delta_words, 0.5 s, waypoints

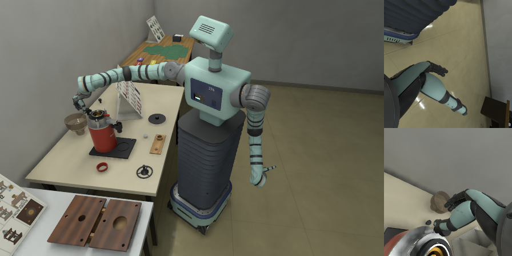R -570 642 939, 1 100 0, -86 0 51, 37, tips 18 14 105, 18 64 105, 3 64 105. L 550 981 867, 89 -7 46, 22 -81 -54, 81, tips 13 10 103, 18 -89 104, 3 -90 105. Base. Camera 1633, 3 62 79, 100 -5 0

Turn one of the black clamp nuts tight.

R right 4 away 23 tipaway 0 close 6t492506499i500500500m500499500 L up 1 away 1 tipaway 0 B500500500
